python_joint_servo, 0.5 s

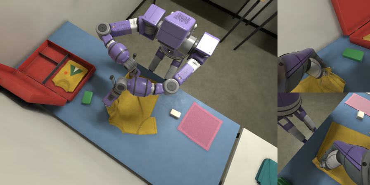R joints 111 53 -91 129 93 -86 -15, 319 -173 877, -17 -55 -82, -12 84 -53, 0, tips 15 41 125, 21 52 126, 4 49 126, -12 47 122. L joints 111 -6 -84 61 48 -67 67, 625 -176 914, 0 -14 -99, -99 14 -2, 0, tips 15 -40 124, 22 -51 126, 3 -48 126, -13 -47 122. Torso joints 381. Base. Camera 777 87 1899, -31 -11 -94, -53 84 8
right.servo_j([1.941, 0.933, -1.594, 2.251, 1.628, -1.501, -0.266])
right.gripper.move(0.000)
right.move_thumb(0.015, 0.041, 0.125)
right.move_index(0.021, 0.052, 0.126)
right.move_middle(0.004, 0.049, 0.126)
right.move_ring(-0.012, 0.047, 0.122)
left.servo_j([1.942, -0.104, -1.464, 1.056, 0.845, -1.162, 1.164])
left.gripper.move(0.000)
left.move_thumb(0.015, -0.040, 0.124)
left.move_index(0.022, -0.051, 0.126)
left.move_middle(0.003, -0.048, 0.126)
left.move_ring(-0.013, -0.047, 0.122)
torso.move(0.381)
base.move(0.000, 0.000, 0.000)

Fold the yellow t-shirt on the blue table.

right.servo_j([1.964, 0.671, -1.698, 2.159, 1.580, -1.718, -0.023])
right.move_thumb(0.018, 0.068, 0.114)
right.move_index(0.019, 0.037, 0.120)
right.move_middle(0.005, 0.041, 0.121)
left.move_thumb(0.020, -0.079, 0.102)
left.move_index(0.018, -0.026, 0.113)
left.move_middle(0.006, -0.036, 0.118)
